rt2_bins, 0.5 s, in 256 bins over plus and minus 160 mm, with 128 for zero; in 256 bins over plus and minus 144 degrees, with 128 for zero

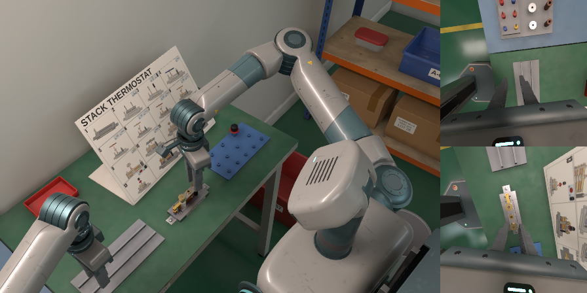R 498 -36 72, 0 0 -100, 97 -24 0, 28. L 424 326 117, -1 0 -100, 99 15 -1, 33. Base. Camera -79 407 1026, 49 -46 -74, -69 -72 -1

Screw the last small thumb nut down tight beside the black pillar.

0 128 128 128 128 128 182 200 128 128 128 128 128 128 190 128 128 128
